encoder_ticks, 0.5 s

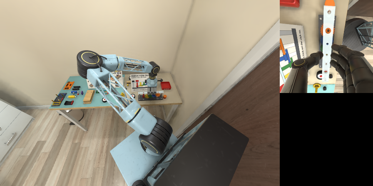R joints -17 63 -81 127 -111 -68 -67, 419 -332 907, -5 2 -100, -80 59 5, 23, tips 0 -22 178, 30 24 179, 0 24 179, -30 24 179. Torso joints 488. Base. Camera 0 155 1635, 50 -41 -77, -63 -78 0
1857,2765,1126,3494,787,1275,1287,23,0,-22,178,30,24,179,0,24,179,-30,24,179,488,0,0,2048

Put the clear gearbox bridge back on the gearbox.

1860,2768,1134,3495,794,1280,1283,8,0,-9,174,30,16,177,0,17,177,-30,16,177,488,0,0,2048
